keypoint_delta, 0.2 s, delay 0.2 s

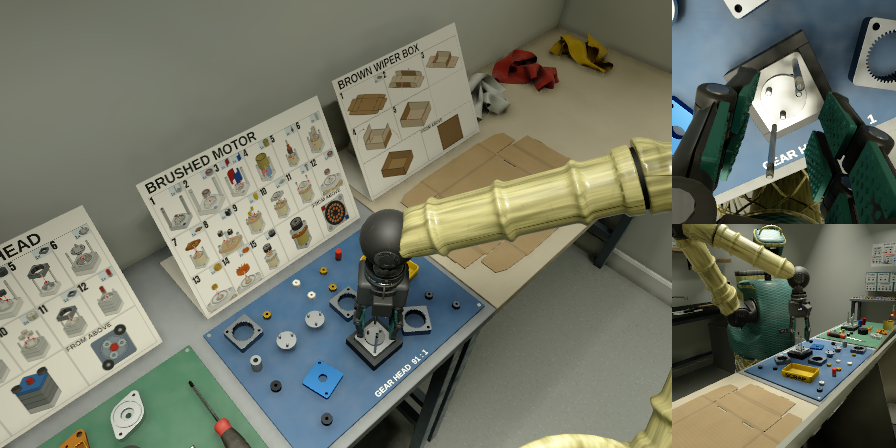R 82 806 495, -1 100 0, 100 1 -7, 44. Camera 890, 1 74 67, 100 -1 0

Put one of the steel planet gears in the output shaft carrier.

R525451514516499499482499503
